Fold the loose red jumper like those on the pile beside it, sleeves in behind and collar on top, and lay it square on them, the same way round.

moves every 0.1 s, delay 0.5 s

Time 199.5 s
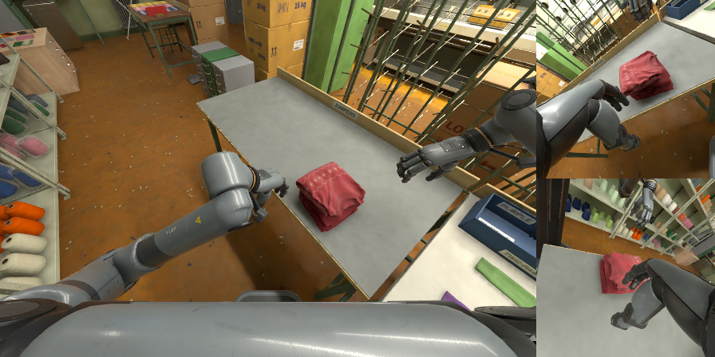C553 R614611331500600500400500507061t516508624i527585625m506586625r484586621e624560247 L498611314501600501428501430062t516492624i527415625m506414624r484414621e414615265 E500553

hold
R500500499
hold
hold
hold
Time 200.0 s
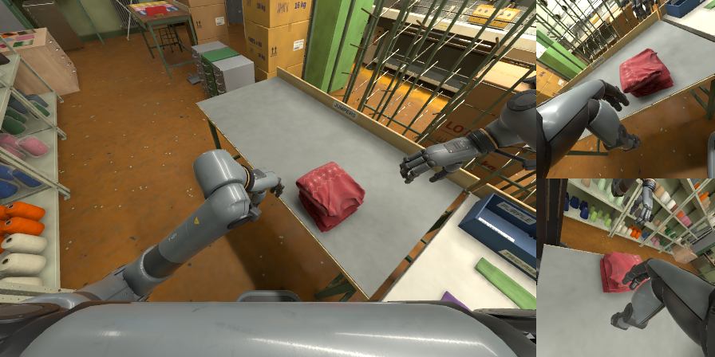C553 R614611330500600500400500508061t516508624i527585625m506586625r484586621e624560246 L497611314500600500429500430062t516493624i527415625m506414624r484414621e417617261 E500553

hold
hold
hold
hold
hold
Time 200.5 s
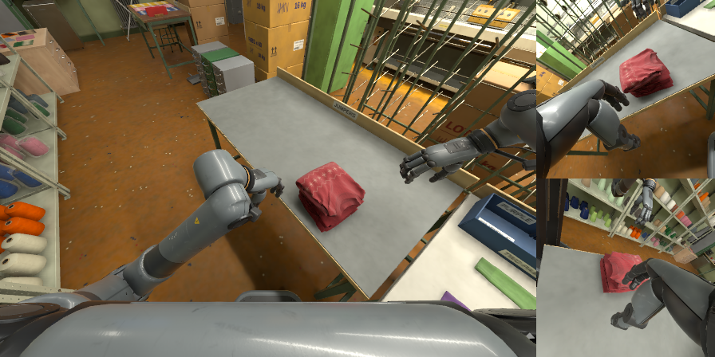C553 R614611330500600500400500508061t516508624i527585625m506586625r484586621e624559246 L497611314500600500429500430062t516493624i527415625m506414624r484414621e417617261 E500553

L500500500
hold
hold
hold
hold
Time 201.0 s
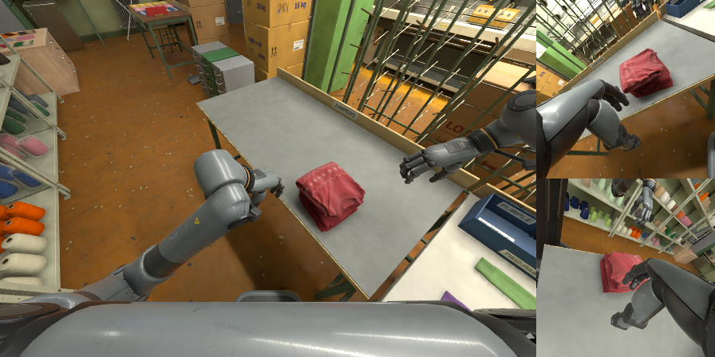C553 R614611330500600500400500508061t516508624i527585625m506586625r484586621e624559246 L497611314500600500429500430062t516493624i527415625m506414624r484414621e417617262 E500553

done
